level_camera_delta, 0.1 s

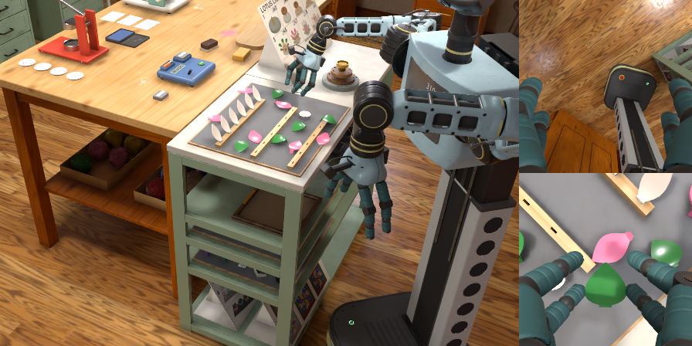R 148 971 1826, -40 91 -13, -35 -1 94, 39, tips 19 -28 131, 19 28 131, -19 28 131, -19 -28 131. L 204 729 896, 0 100 0, -48 0 88, 112, tips 19 66 131, 19 -66 131, -19 -66 131, -19 66 131. Base. Camera 1918, 2 59 81, 100 -3 0

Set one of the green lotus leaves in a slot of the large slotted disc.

R533499577497506506501t500500500i500500500m500495498r500505499 L500500500500500500500 B500500500
